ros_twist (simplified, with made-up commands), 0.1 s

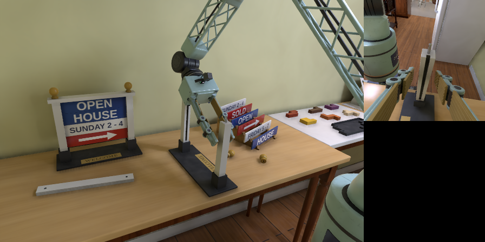R 364 -357 201, -2 82 -58, 100 3 0, 54. Base. Camera 809 239 566, -41 -82 -40, -90 43 4

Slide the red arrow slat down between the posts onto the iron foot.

twist: {linear: {x: 0.001, y: -0.049, z: 0.100}, angular: {x: 0.00, y: 0.00, z: 0.00}}
gripper: {position: 0.054}
cmd_vel: {linear: {x: 0.000, y: 0.000}, angular: {z: 0.00}}
